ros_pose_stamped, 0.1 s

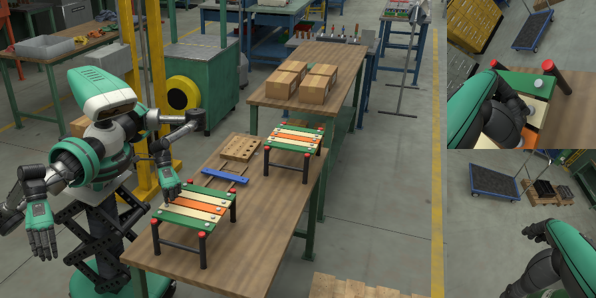R 285 -576 305, 0 1 -100, 70 -71 0, 96, tips 15 -12 123, 21 106 124, 4 106 125, -13 107 122, -28 104 102. L 413 -114 183, 1 -2 -100, -72 69 -2, 0, tips 21 -43 80, 18 -43 123, 6 -43 75, -10 -40 66, -22 -39 60. Base. Camera 1175 -1304 1179, -35 80 -48, 92 39 -2
right_pose: {position: {x: 0.2853, y: -0.5761, z: 0.3055}, orientation: {x: -0.926, y: -0.378, z: -0.003, w: 0.003}}
right_gripper: {position: 0.0960}
right_thumb: {thumb_x: 0.0150, thumb_y: -0.0120, thumb_z: 0.1231}
right_index: {index_x: 0.0211, index_y: 0.1057, index_z: 0.1242}
right_middle: {middle_x: 0.0040, middle_y: 0.1063, middle_z: 0.1253}
right_ring: {ring_x: -0.0125, ring_y: 0.1067, ring_z: 0.1216}
right_little: {little_x: -0.0281, little_y: 0.1044, little_z: 0.1022}
left_pose: {position: {x: 0.4126, y: -0.1136, z: 0.1830}, orientation: {x: -0.392, y: 0.920, z: -0.012, w: 0.002}}
left_gripper: {position: 0.0000}
left_thumb: {thumb_x: 0.0208, thumb_y: -0.0434, thumb_z: 0.0804}
left_index: {index_x: 0.0180, index_y: -0.0433, index_z: 0.1229}
left_middle: {middle_x: 0.0061, middle_y: -0.0433, middle_z: 0.0745}
left_ring: {ring_x: -0.0101, ring_y: -0.0400, ring_z: 0.0665}
left_little: {little_x: -0.0225, little_y: -0.0392, little_z: 0.0598}
base: {forward: 0.0000, left: 0.0000, turn_left: 0.000}

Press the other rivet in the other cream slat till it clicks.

right_pose: {position: {x: 0.2866, y: -0.5765, z: 0.3053}, orientation: {x: -0.926, y: -0.378, z: -0.002, w: 0.003}}
left_pose: {position: {x: 0.4102, y: -0.1144, z: 0.1847}, orientation: {x: -0.390, y: 0.921, z: 0.000, w: -0.001}}
left_thumb: {thumb_x: 0.0218, thumb_y: -0.0439, thumb_z: 0.0805}
left_index: {index_x: 0.0170, index_y: -0.0503, index_z: 0.1254}
left_middle: {middle_x: 0.0059, middle_y: -0.0428, middle_z: 0.0751}
left_ring: {ring_x: -0.0101, ring_y: -0.0400, ring_z: 0.0664}
left_little: {little_x: -0.0224, little_y: -0.0392, little_z: 0.0597}
base: {forward: 0.0000, left: 0.0002, turn_left: 0.000}
